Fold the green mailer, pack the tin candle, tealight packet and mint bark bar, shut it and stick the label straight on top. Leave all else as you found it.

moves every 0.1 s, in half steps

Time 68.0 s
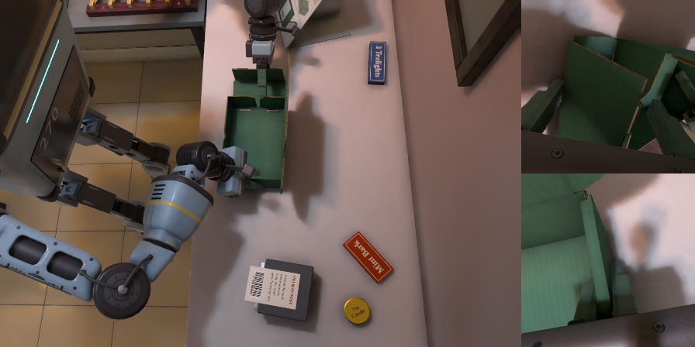C571 R482745323554584496492500400009e423682255 L486737385495576435494435424091e435675472

L499460464494500501500
L499460460489500501500
L497464456485500501500
L497474452480500501500
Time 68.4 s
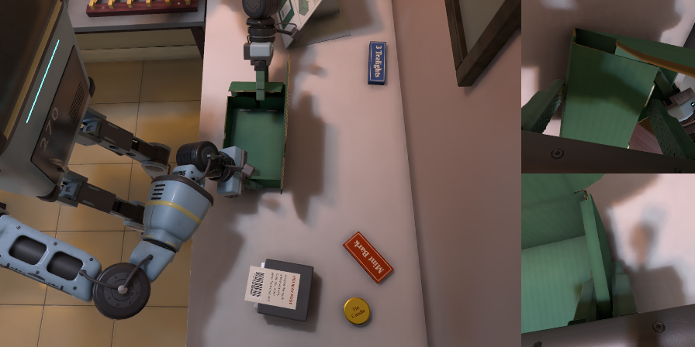C571 R482745323554584496492500400009e423682255 L485728376494570429495429430091e437674471

L498486454480500501497
L500496470488500502500
L501500488494500501475
hold
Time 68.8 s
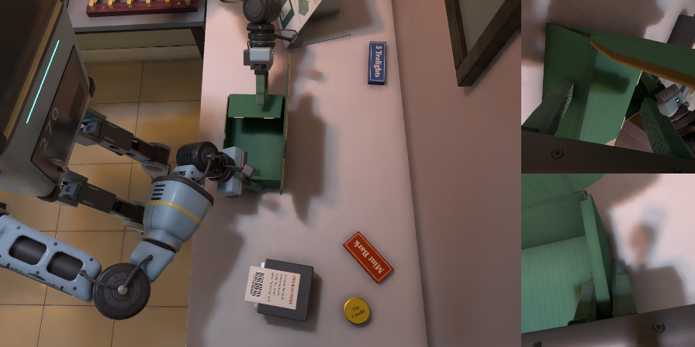C571 R482745322554584495492500400009e423682255 L485727372494565424495424435067e438677469

hold
hold
hold
hold
L499508494515498485496
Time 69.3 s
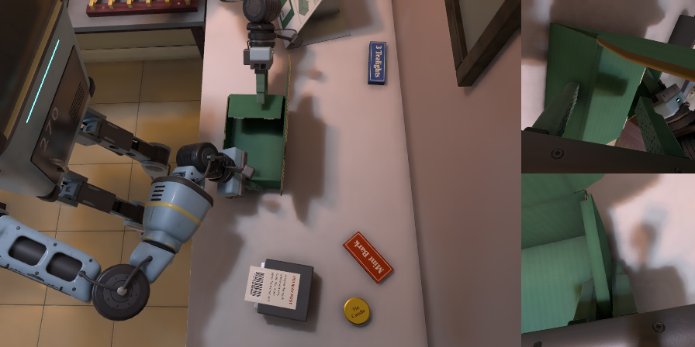C571 R482745322554584496492500400009e422682254 L485727372494565424495424435063e438677469

L497514495532494471491e513466502
L498516496537492467500e515464499
L500514496536492465496
L502514499537492467500
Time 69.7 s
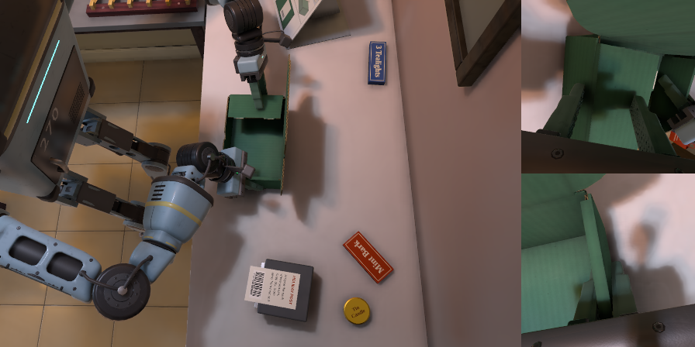C571 R482745322554584495492500400009e423682255 L484730372515582444483446417051e440670469

L502514499538490468496
L505514502539486470500
L504514500539482472495
L505516502539480472500
